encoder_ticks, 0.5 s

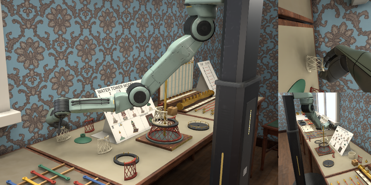R joints -47 37 52 -59 -80 23, 660 323 837, 19 -74 -64, 97 24 2, 24, tips 19 34 149, 30 78 150, 8 78 150, -14 49 80. Torso joints 627. Base. Camera -521 1252 1348, 58 -78 -22, -80 -60 1
1512,2472,2636,1372,1143,2305,24,19,34,149,30,78,150,8,78,150,-14,49,80,627,0,0,2048

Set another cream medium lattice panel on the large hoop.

1516,2465,2625,1371,1163,2321,22,19,37,149,30,75,150,8,76,150,-13,48,79,627,0,0,2048
